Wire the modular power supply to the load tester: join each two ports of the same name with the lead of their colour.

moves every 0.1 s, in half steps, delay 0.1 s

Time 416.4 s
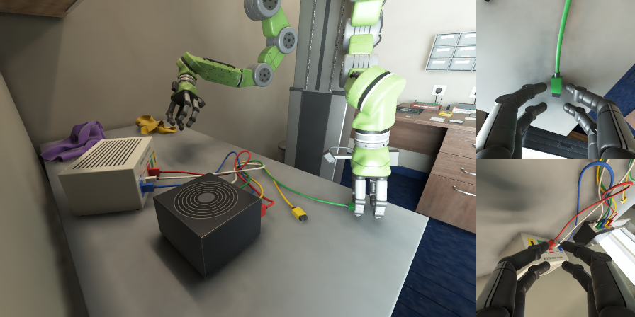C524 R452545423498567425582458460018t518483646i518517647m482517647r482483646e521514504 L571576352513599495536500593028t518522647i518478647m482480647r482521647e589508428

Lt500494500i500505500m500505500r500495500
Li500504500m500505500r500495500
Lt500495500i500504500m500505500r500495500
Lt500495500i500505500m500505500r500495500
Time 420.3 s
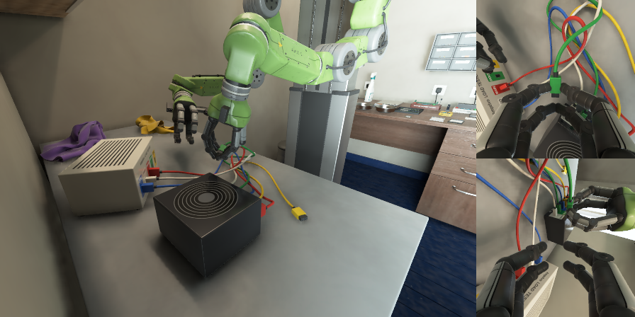C524 R462546396521542412533412467024t518480647i518520647m482520647r482480647e511514497 L484551376472594519590533471010t519512646i518487646m482496645r482505645e562501412

L406492502492534523500
L416492501492530521500
L430492502494526517500
L444492500494520515500
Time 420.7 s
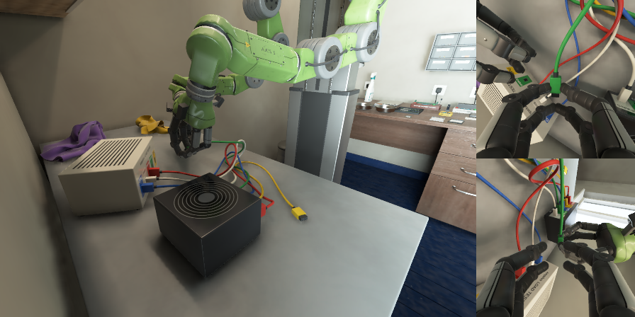C524 R462546397521542412533412467024t518480647i518520647m482520647r482480647e511514497 L464549377464590524573543447010t519512646i518487646m482496645r482505645e550498406

L462496500495514511500
L476498501497508508500
L488496499499504506500t499471482i501541472m500537470r500463471
Lt499476487i501534480m500531478r500470479
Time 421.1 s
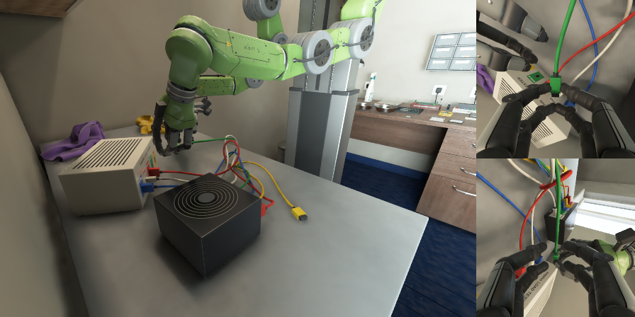C524 R462546397521542412533412467024t518480647i518520647m482520647r482480647e511514497 L454548377460588526563546438010t519512646i518487646m482496645r482505645e543496403

Lt500482492i501526487m500523486r500477487
Lt500485493i501522490m500519489r500481489
Li501522490
Lt500484493i501522490
